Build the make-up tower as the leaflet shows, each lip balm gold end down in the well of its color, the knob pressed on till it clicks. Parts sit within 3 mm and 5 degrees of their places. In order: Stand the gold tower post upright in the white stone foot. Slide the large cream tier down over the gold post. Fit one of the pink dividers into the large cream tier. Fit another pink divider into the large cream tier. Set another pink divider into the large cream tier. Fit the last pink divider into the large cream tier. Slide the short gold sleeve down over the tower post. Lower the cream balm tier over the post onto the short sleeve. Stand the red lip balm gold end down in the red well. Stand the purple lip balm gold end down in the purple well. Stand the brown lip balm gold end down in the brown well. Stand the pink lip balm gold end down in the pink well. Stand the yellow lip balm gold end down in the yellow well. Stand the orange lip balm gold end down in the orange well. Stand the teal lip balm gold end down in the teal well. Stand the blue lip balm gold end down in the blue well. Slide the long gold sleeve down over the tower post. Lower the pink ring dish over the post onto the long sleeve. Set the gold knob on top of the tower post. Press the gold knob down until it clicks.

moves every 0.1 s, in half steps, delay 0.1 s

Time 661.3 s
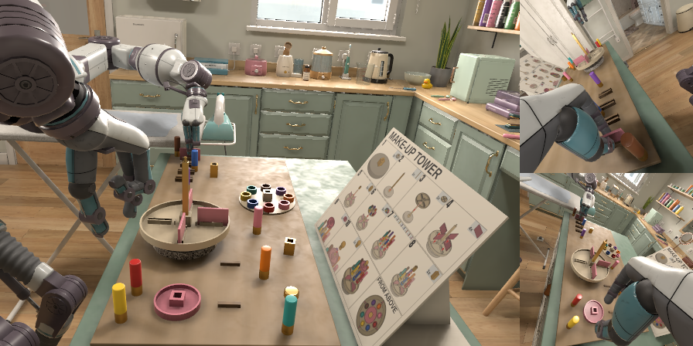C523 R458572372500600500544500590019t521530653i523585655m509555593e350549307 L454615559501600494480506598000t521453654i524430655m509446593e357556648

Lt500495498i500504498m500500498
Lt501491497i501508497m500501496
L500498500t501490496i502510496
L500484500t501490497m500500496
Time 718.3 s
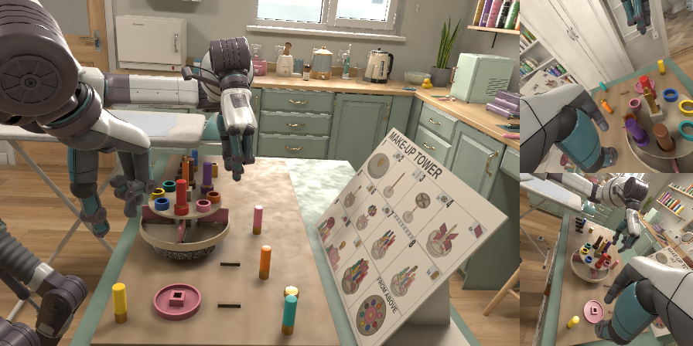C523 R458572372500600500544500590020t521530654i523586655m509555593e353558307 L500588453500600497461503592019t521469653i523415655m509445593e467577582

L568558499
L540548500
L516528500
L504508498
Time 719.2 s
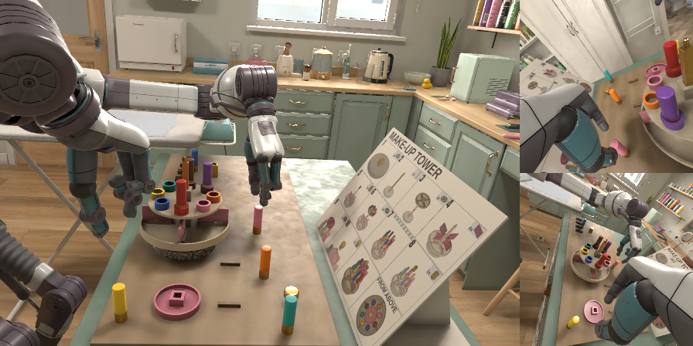C523 R458572372500600500544500590020t521530654i523586655m509555593e353558307 L510599453501600496462504593019t521469653i523415655m509445593e467581581

L502540500t500499500i500502500
L500548500t500496500i500505500
L500540500
L500526500t500496500i501506500
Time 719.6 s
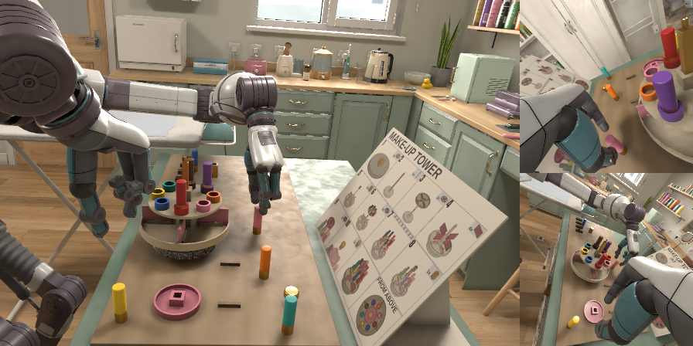C523 R458572372500600500544500590020t521530654i523586655m509555593e353558307 L510606453501600496463504593015t521467653i523418655m509445593e466586582

Lt500497500i501506500
Lt500497500i501506500
Lt500497500i501505500
Lt500497500i500505500
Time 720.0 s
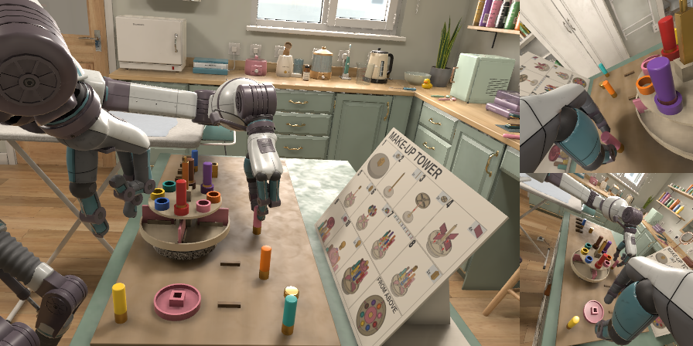C523 R458572372500600500544500590020t521530654i523586655m509555593e353558307 L510609453501600496463504593008t521464653i524425655m509445593e465587582

Lt500501500i500501499
Lt500497499i500505498m500500499
Lt501493498i502508497m500501496
Lt501489497i501510497
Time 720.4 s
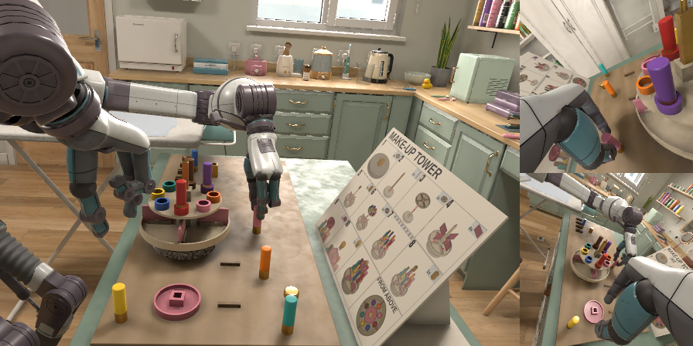C523 R458572372500600500544500590020t521530654i523586655m509555593e353558307 L510609453501600496463504593007t521464653i524427654m509445593e465587582

L500498500t501490498m500500496
L500484500m500500496
L500470500m500500496
L500464500m500500496
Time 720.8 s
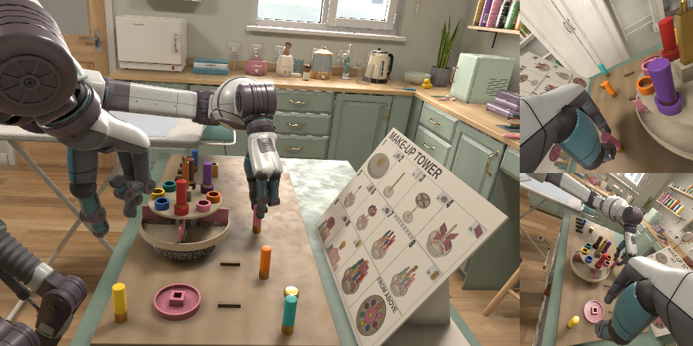C523 R458572372500600500544500590020t521530654i523586655m509555593e353558307 L510606453501600496463504593006t521462653i524428654m509446587e466585582

L500468500m500500496e506478496
L500482500
Lm500500496
R500500500 L500500500
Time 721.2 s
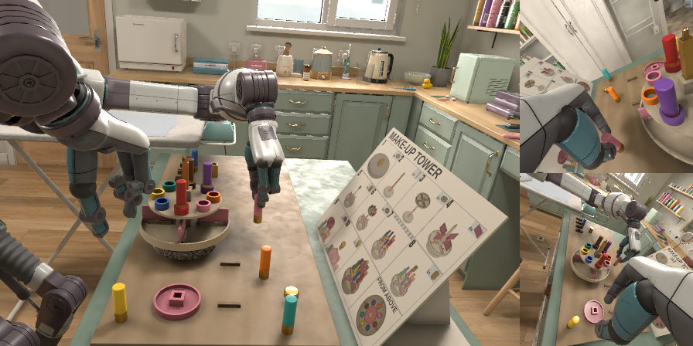C523 R458572372500600500544500590020t521530654i523586655m509555593e353558307 L510601453501600496463504593005t521462653i524428654m509446583e466582581

hold
Lm500499498
hold
hold
L490480492502500500500
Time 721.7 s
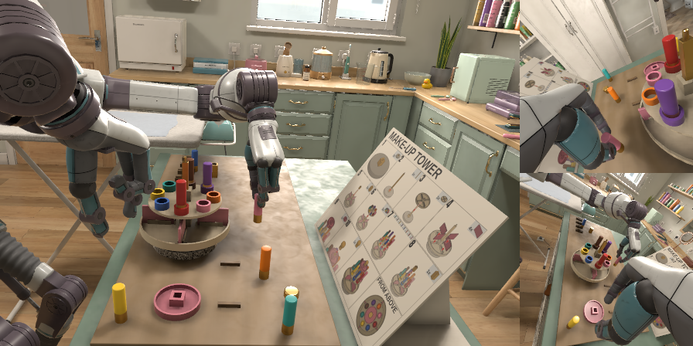C523 R458572372500600500544500590020t521530654i523586655m509555593e353558307 L510601453501600496463504593006t521462653i524428654m509445579e466582581

L480456482
L468432472
L460420468502500500500
L456412464e520448462
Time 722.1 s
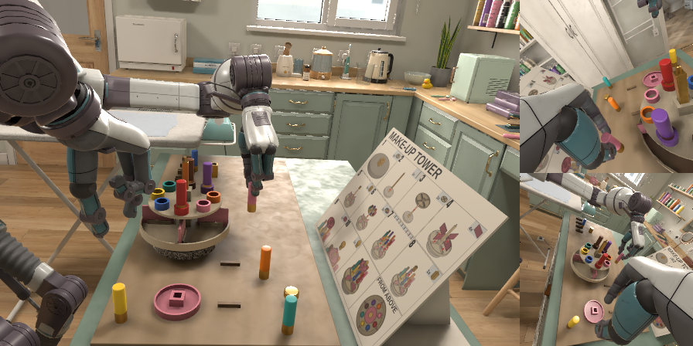C523 R458572372500600500544500590020t521530654i523586655m509555593e353558307 L504588448501600497463503593006t521462653i524428654m509445579e470576576

L452414460502500502500e520444458
L442430452502502502500e520452450
L432454443504502502500e520464444
L430476441e518476442
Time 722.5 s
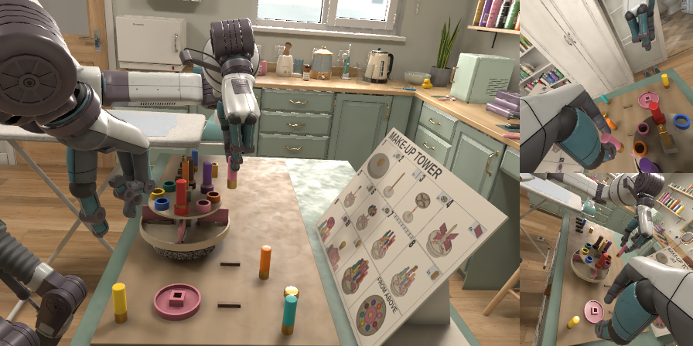C523 R458572372500600500544500590020t521530654i523586655m509555593e353558307 L492573437500600499464501593006t521462653i524428654m509445579e474566565

L438496446502500502500e514484452
L460514466
L482524488
L496524500
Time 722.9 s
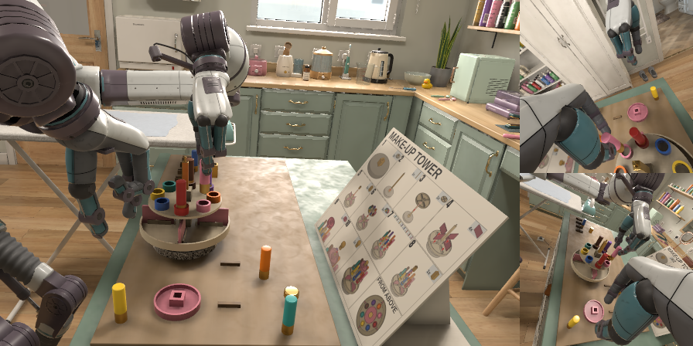C523 R458572372500600500544500590020t521530654i523586655m509555593e353558307 L482574429500600500464500593006t521462653i524428654m509445579e476564558

L500518500
L500510500
hold
hold
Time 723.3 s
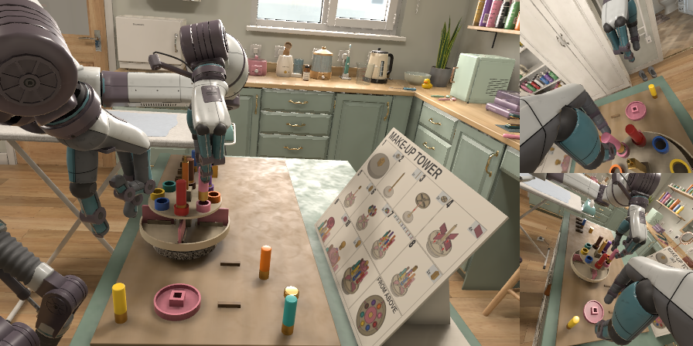C523 R458572372500600500544500590020t521530654i523586655m509555593e353558307 L482577429500600500464500593006t521462653i524428654m509445579e476567559

hold
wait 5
L502500500
L502502500
L502510500
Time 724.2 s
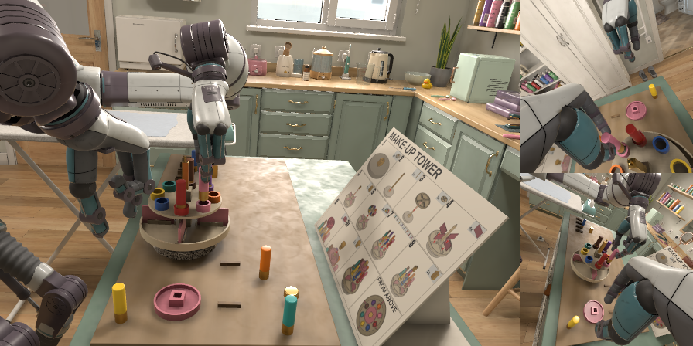C523 R458572372500600500544500590020t521530654i523586655m509555593e353558307 L482577429500600500464500593006t521462653i524428654m509445579e476567559

L500518500t501493498i501506498
L500524500t500498499i500502499
L500526500t500501500i500499500
L500518500
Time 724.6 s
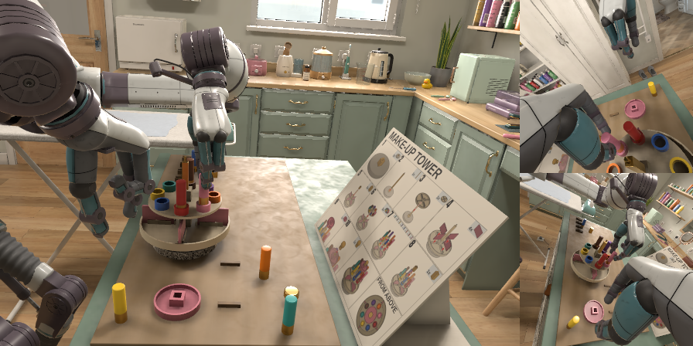C523 R458572372500600500544500590020t521530654i523586655m509555593e353558307 L483581429500600500464500593007t521463653i524427654m509445579e476569560

Lt500501500i500499500
Lt500501500i500499500
Lt500503500i499497500
Lt501506500i499491500m500500502
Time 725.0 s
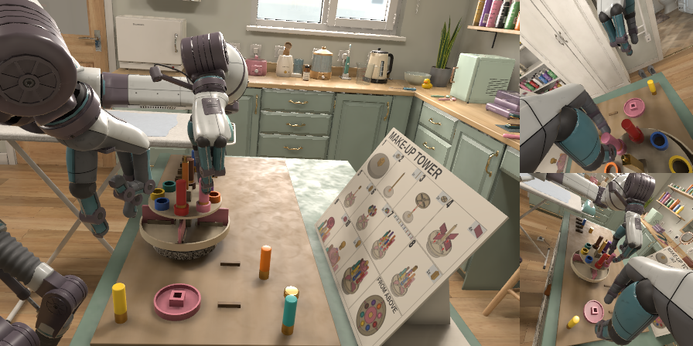C523 R458572372500600500544500590020t521530654i523586655m509555593e353558307 L483583429500600500464500593010t521465653i524425655m509445579e476570560

Li499491500m500500505
Lt500503500m500501505
Lt500500501m500501509
Lt500499500i500499500m500501508
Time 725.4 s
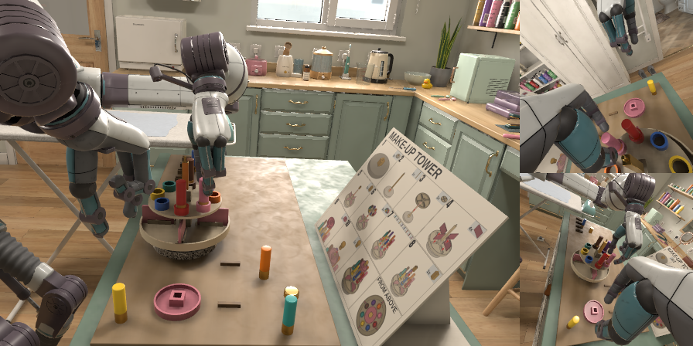C523 R458572372500600500544500590020t521530654i523586655m509555593e353558307 L483583429500600500464500593019t521470653i523416655m509446585e476570560

Lt500499500
R500504500t500501500i500499500 L500496500
R496530506500504500500 L500480500m499500502
R492562514502508498500 L500460500
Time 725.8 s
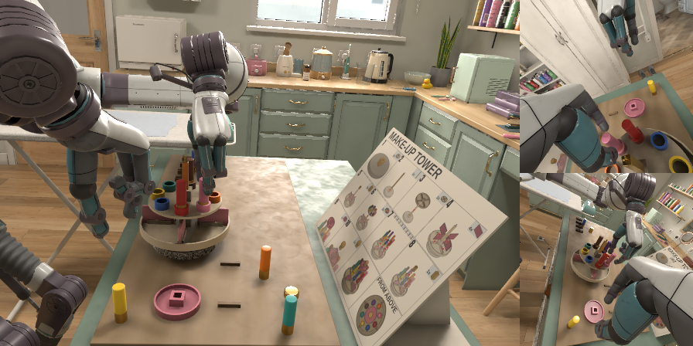C523 R458575373500600500545500589019t521530654i523585655m509555593e352559306 L483581429499600500464500593018t522469653i523416655m509446591e476569560

R488590520504512498500 L498444502e502464492
R486602522504514498500 L498442512t500501500i500499500m500499501e498460504
R488592518504512498500 L496460550500504498500
R492570512 L493484592500508500500
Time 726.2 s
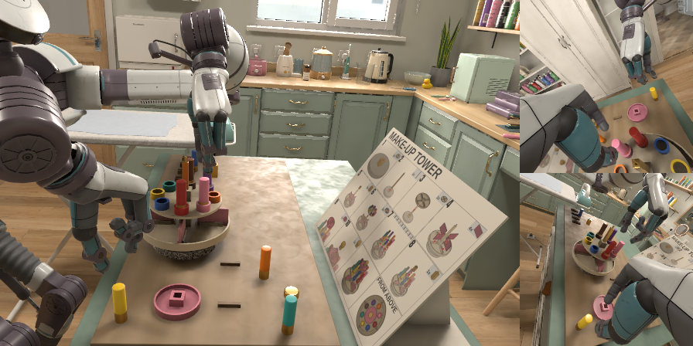C523 R455595377501600503553497585019t521531654i523585655m509555593e344563305 L482570433500600500465500594019t522469653i523415655m508446593e475563562

R496538508500502498500 L493498614500508500500i499500500
L493500616500508502500
L491500614502508502500e453510600
L491500612502508502500e447506598
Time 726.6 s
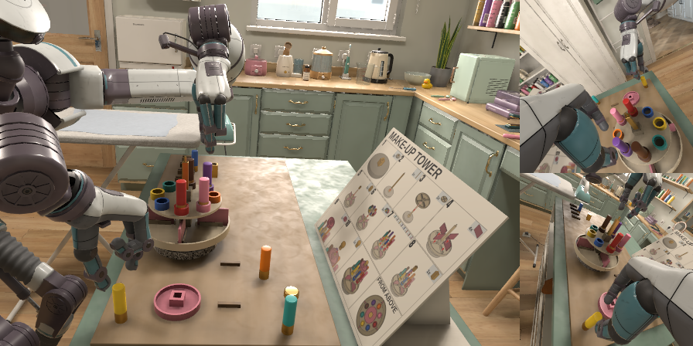C523 R455599378502600503554496584019t521531654i523585655m509555593e342565305 L480570458500600499471501596020t521470653i522414655m508445593e466566584

L491498612502506502500e441510598
L491500614502506502500e435510596
L491500614502508502500e431510591
L491500614502508502500e425508589
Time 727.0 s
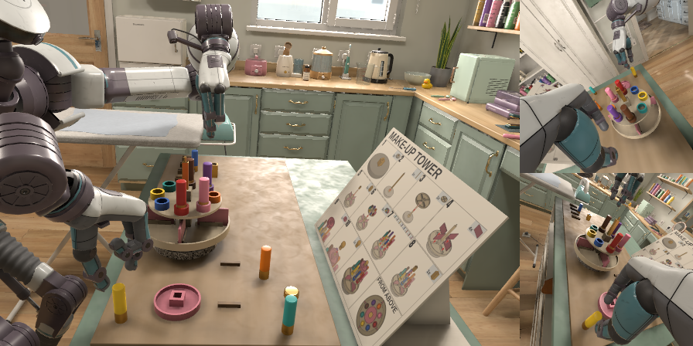C523 R455599378502600503554496584019t521531654i523585655m509555593e342565305 L478569480500600500475500597020t521470653i522414655m508445593e456568600

L493500608502508502500e423504583
L493502600502508502500
L493512574
L496522544502502500500
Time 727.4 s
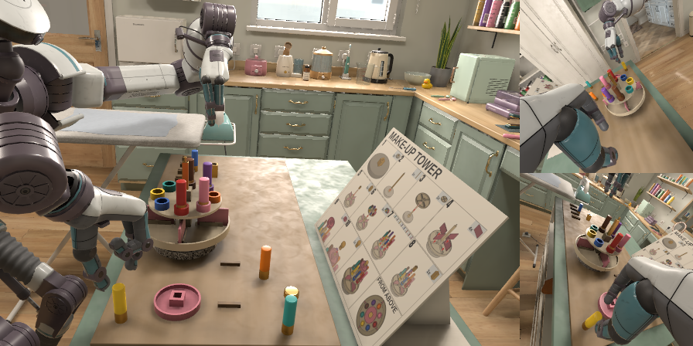C523 R455599378502600503554496584019t521531654i523585655m509555593e342565305 L476570503500600500481500598020t521470653i522414655m508445593e437569620

L500516520502502500500
hold
hold
hold
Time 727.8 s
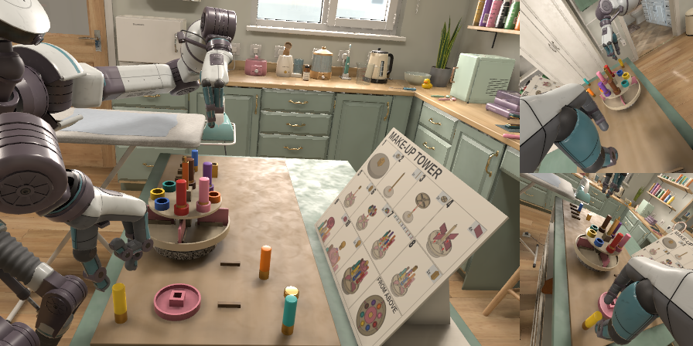C523 R455599378502600503554496584019t521531654i523585655m509555593e342565305 L476572506500600501482500598020t521470653i522414655m508445593e434570622

R500520500
R500540500t500503500i500498500
R502548500t500507500i500495500
R502542500i500495500
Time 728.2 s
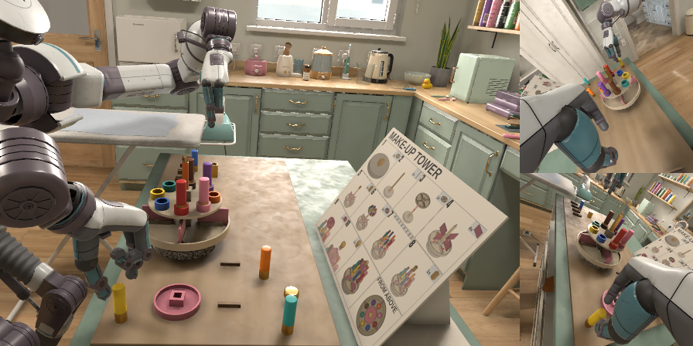C523 R455606378502600503554497584015t521533654i523583655m509555593e341566305 L476572506500600501482499598020t521470653i522414655m508445593e434570622

R500524500t500506500i501494500
Rt500506500i501494500e496494500
Rt500506500i501494500
Rt500506499i500495500
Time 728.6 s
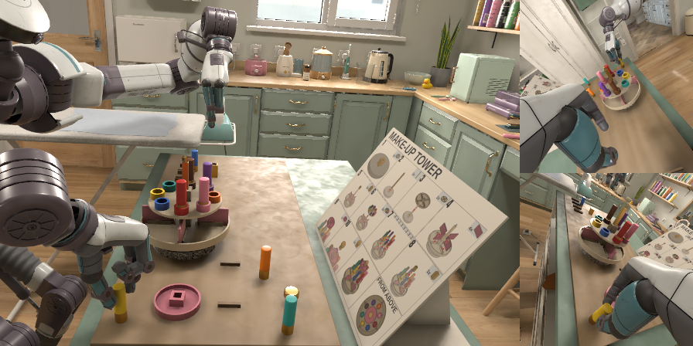C523 R455609378502600503554496584005t521540654i524577655m509555593e341566305 L476572506500600501482499598020t521470653i522414655m508445593e434569623

Rt500504499i500497499
Rt501507497i501493497m500500497
Rt502511496i502489496m500499496
hold
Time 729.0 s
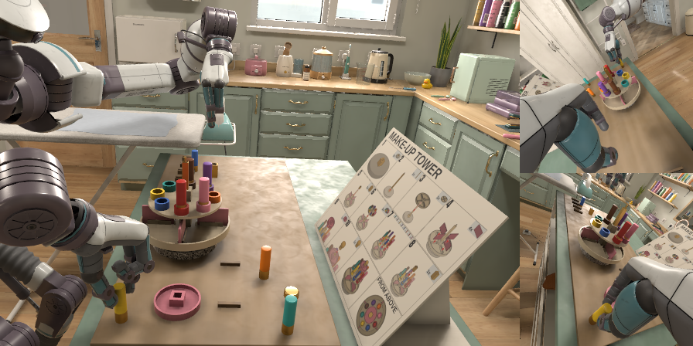C523 R455609378502600503554496584004t521541653i524576655m509555590e341566305 L476572506500600501482499598020t521470653i522414655m508445593e434569623

Rt501511497m500500496
R500498500m500500496
R500486500m500500496
R500470500m500500496
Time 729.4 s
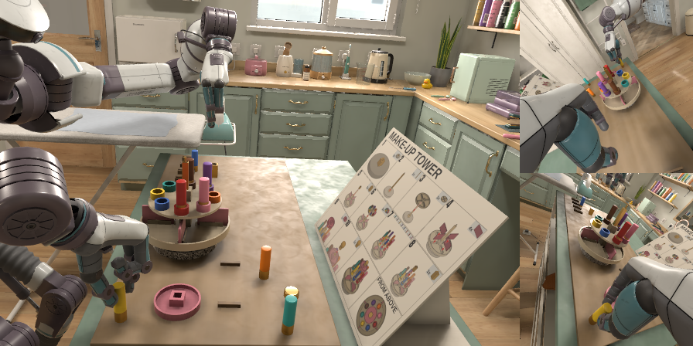C523 R455609378502600503554496584003t521542653i524576655m509554586e341566305 L476572506500600501482499598020t521470653i522414655m508445593e434569623

R500464502
R500468502m500500496
R500482500502500500500
Rt502510497m500500497
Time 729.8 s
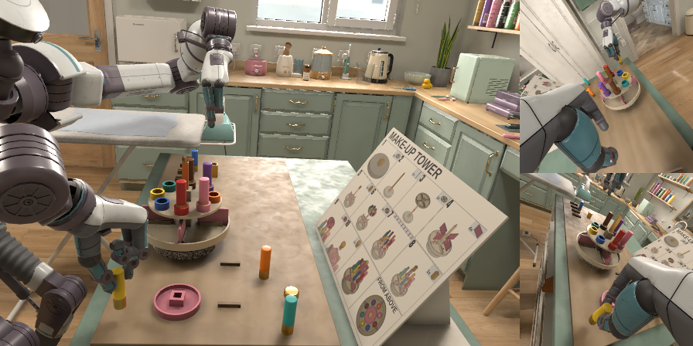C523 R455602378502600503554496584003t521542653i524576655m509554581e342565305 L476572506500600501482499598020t521470653i522414655m508445593e434569623

hold
Rm500501498
hold
hold
R500482520
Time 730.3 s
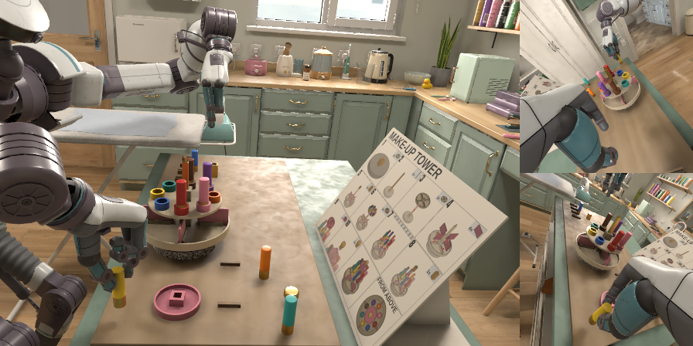C523 R455602378502600504554496584004t521542653i524576655m509555579e342565305 L476572506500600501482499598020t521470653i522414655m508445593e434569623

R502460542
R504440562e540480502
R503430574
R501422582500498500500
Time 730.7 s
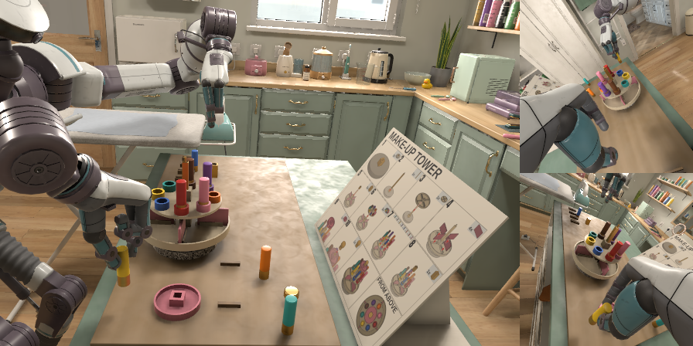C523 R455594386502600504554496584004t521542653i524576655m509555579e347563306 L476572506500600501482499598020t521470653i522414655m508445593e434570622

R501424586
R503434594502498500500e572468515
R503446602502498502500e578466519
R503464608502498502500e584470525
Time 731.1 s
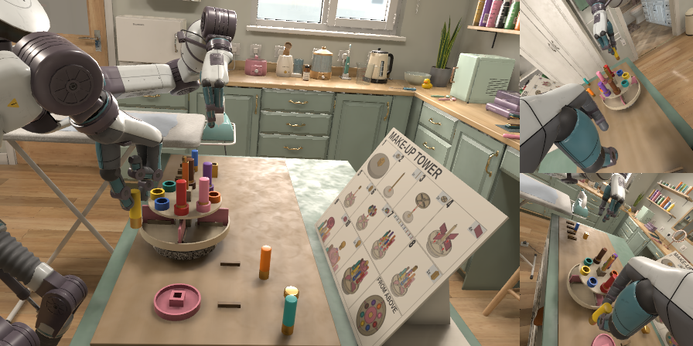C523 R456576408502600504553496585004t521542653i524576655m509555579e366555309 L476572506500600501482499598020t521470653i522414655m508445593e434570622

R503482612502498500500e584476529
R503492608502498500500e578478529
R501500596502498500500e570482529
R502514562e544494518
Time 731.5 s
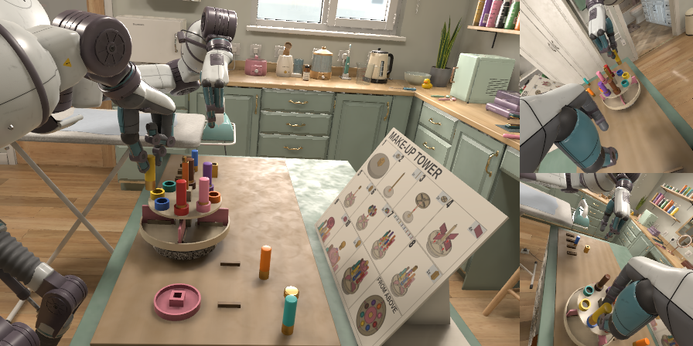C523 R456572432501600504552496586004t521542653i524576655m509555579e384549316 L476572506500600501482499598020t521470653i522414655m508445593e434570622

R500524530e518506506
R500524510e504510498
R500520500e496510496
R500510498
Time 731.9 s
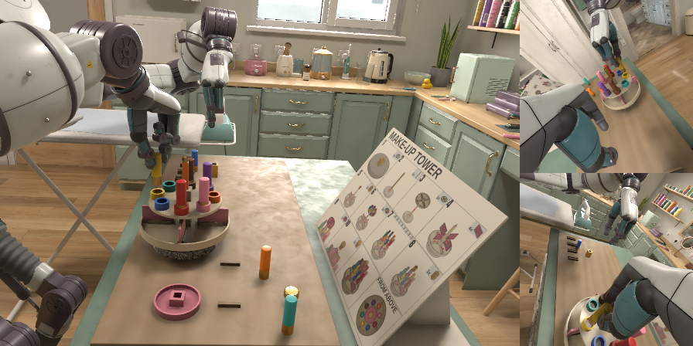C523 R456577438501600505551495586004t521542653i524576655m509555579e387551317 L476572506500600501482499598020t521470653i522414655m508445593e434570622

R500504500
hold
hold
hold
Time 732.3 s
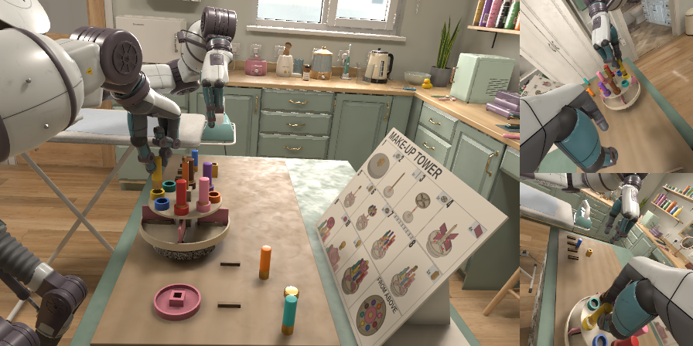C523 R456578438501600505551495586004t521542653i524576655m509555579e386551317 L476572506500600501482499598020t521470653i522414655m508445593e434570622

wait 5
R500502502
R500510502
R500516500t502507498i501492498
R500524498t500503499i500497499
R498526498502500498500t500499500i500501500
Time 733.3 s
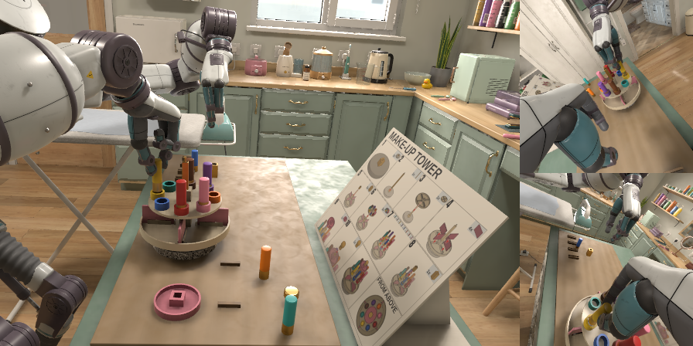C523 R456580438501600505551495586004t521541653i524576655m509555579e386553317 L476572506500600501482499598020t521470653i522414655m508445593e434570622

R498518500
Rt500499500i500501500
Ri500501500
Rt500497500i500503500
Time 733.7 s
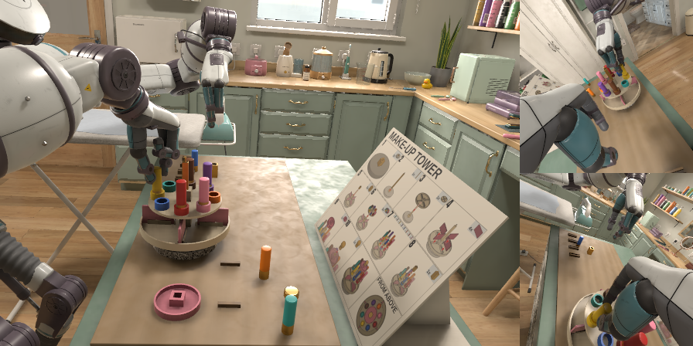C523 R456584438502600506551494586007t521540653i524578655m509555579e385554316 L476572506500600501482499598020t521470653i522414655m508445593e434570622

Rt500492500i499507500m500499504
Rm500499508
Ri499504500m500499510
Rm499500508
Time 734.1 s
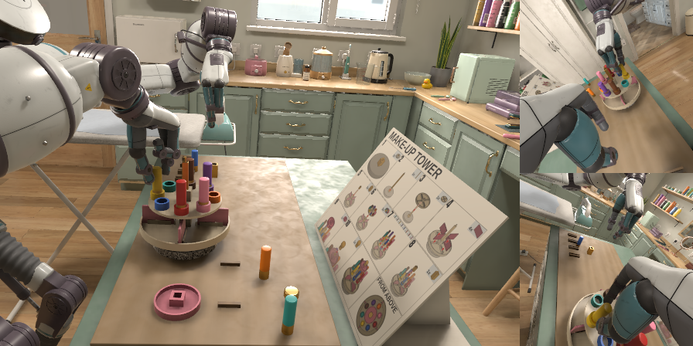C523 R456584438502600506551494586016t521533653i523584655m509554584e385554316 L476572506500600501482499598020t521470653i522414655m508445593e434570622

Rm500500503
Rm500500503
R500496500m500500503
R500478500
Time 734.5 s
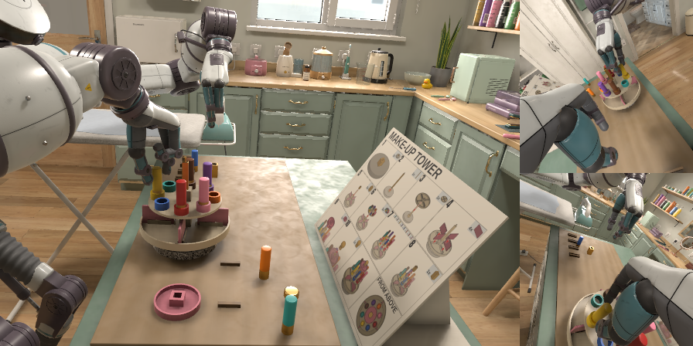C523 R456583438502600506551494586017t521532653i523585655m509554590e385554316 L476572506500600501482499598020t521470653i522414655m508445593e434570622

R500458500e504474504
R500442500
R504434498
R532442484500504500500
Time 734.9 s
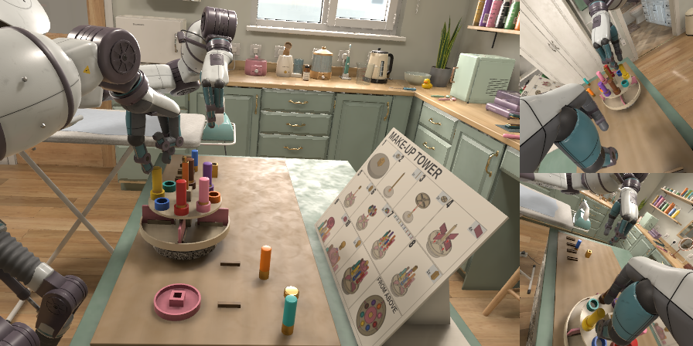C523 R456574438502600506551494586017t521532653i523585655m509554592e386549318 L476572506500600501482499598020t521470653i522414655m508445593e434570622

R562456470498510500500
R588478459498514500500e522486514
R600498455498514500500e522492512
R602518453500514500500
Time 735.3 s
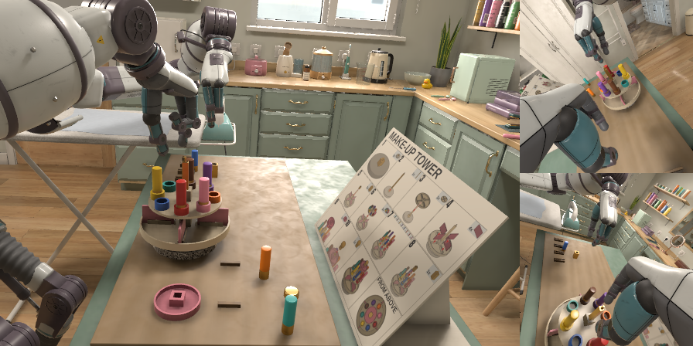C523 R471566431502600505558495582017t521532653i523585655m509554592e391546320 L476572506500600501482499598020t521470653i522414655m508445593e434570622

R598532453500514500500
R592552455498514498500e524520510
R586566459498514498500e516520506
R580574463498514498500 L500500500
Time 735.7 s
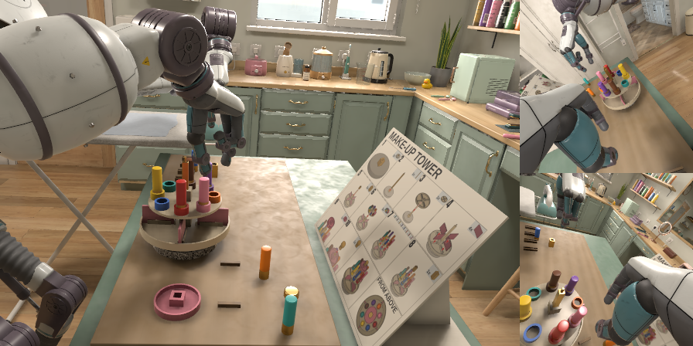C523 R492574421502600504566495575017t521532653i523585655m509554592e396551322 L476572506500600501482499598020t521470653i522414655m508445593e434570622

R576578465498512498500
R570580467498510498500
R566576469498510498500e518530508
R548566478498508498500e512520506
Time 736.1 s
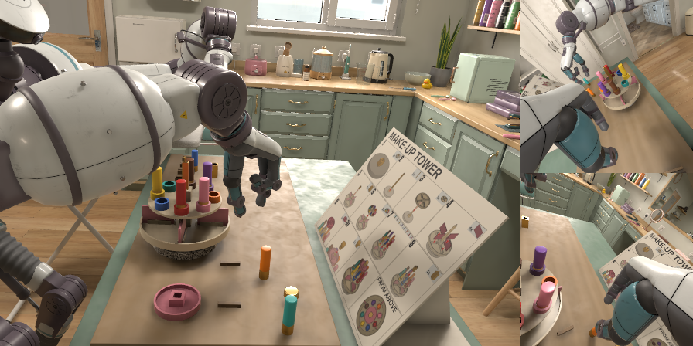C523 R508590414502600504572496570017t521532653i523585655m509554592e401558325 L476572506500600501482499598020t521470653i522414655m508445593e434570622

R526550488
R510528496
R502512498500502498500
R500500500
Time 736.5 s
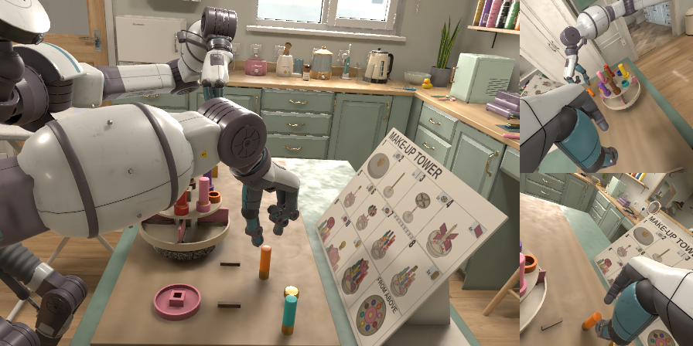C523 R513599412502600503573496568017t521532653i523585655m509554592e402560325 L476572506500600501482499598020t521470653i522414655m508445593e434570622

hold
hold
hold
R500520500
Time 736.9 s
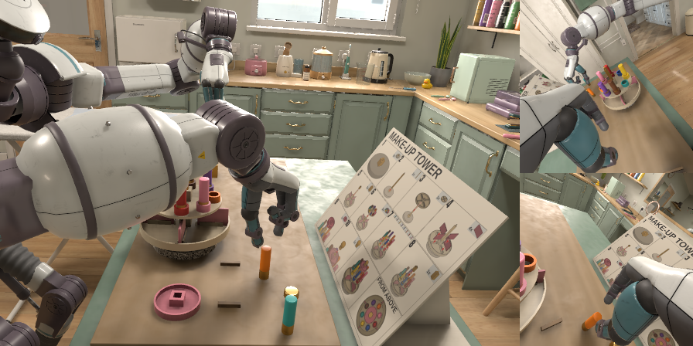C523 R513599412503600503574496567017t521532653i523585655m509554592e402560325 L476572506500600501482499598020t521470653i522414655m508445593e434570622

R500540500t500501500i500498500
R500550500t500504500i500495500
R498542500
R498524500t501504500i501495500
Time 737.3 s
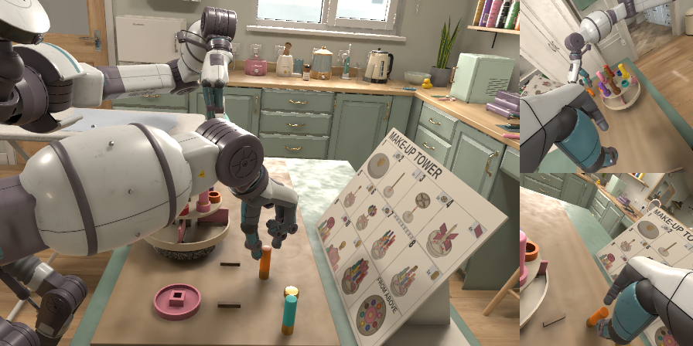C523 R514607412503600503574496567014t521534653i523582655m509554592e402564325 L476572506500600501482499598020t521470653i522414655m508445593e434570622

R500508500t500504500i500495500
R500500500i501495500
Rt500503500i501495500
Rt500504500i501495500
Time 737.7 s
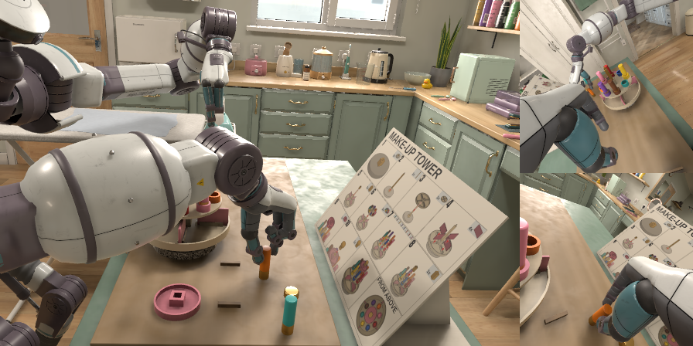C523 R513609412503600503574496567007t521538653i524576655m509554592e402565325 L476572506500600501482499598020t521470653i522414655m508445593e434570622

Rt501500500i500499500
Rt500504499i500496498m500500499
Rt501508498i501492497m500500496
Rt501510497i502490497
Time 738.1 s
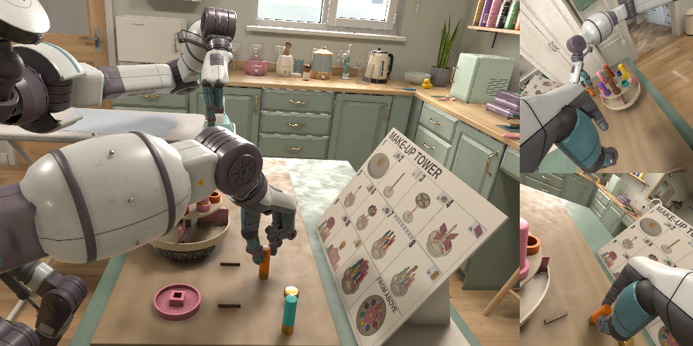C523 R513609411503600503574496567006t521538653i524574655m509554592e402565325 L476572506500600501482499598020t521470653i522414655m508445593e434570622

R500498500m500500496
R500484500t501510497m500500496e500484500
R500470500i501490497m500500496
R500464500m500500496
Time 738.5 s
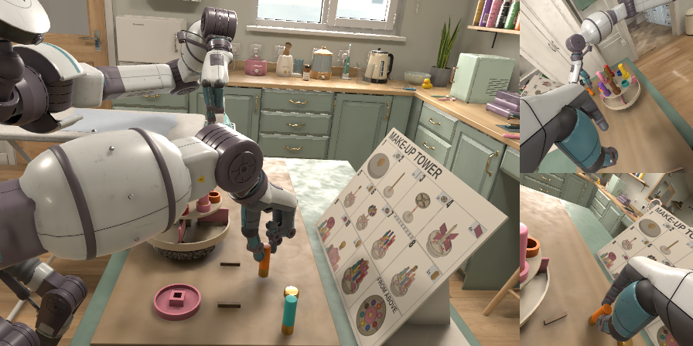C523 R513607411503600503574496567004t522540653i525574655m509554586e402564325 L476572506500600501482499598020t521470653i522414655m508445593e434570622

R500468500
R500482500t501509498m500500496
hold
hold
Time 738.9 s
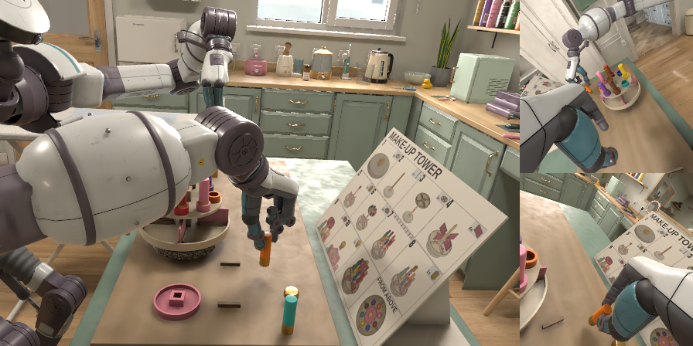C523 R513602412503600503574496567004t521539653i524574655m509554581e402561325 L476572506500600501482499598020t521470653i522414655m508445593e434570622

Rm500501497
hold
hold
R498476504
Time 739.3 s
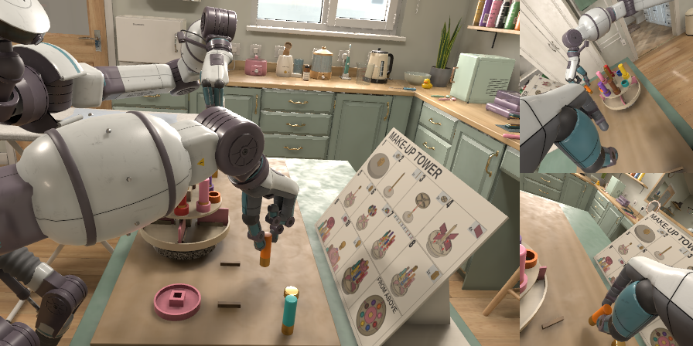C523 R513602412503600503574496567005t521539653i524574655m509555579e402561325 L476572506500600501482499598020t521470653i522414655m508445593e434570622

R490452510498502500500
R472440528498506500500e496462500
R452440548500510500500
R440440562500514500500
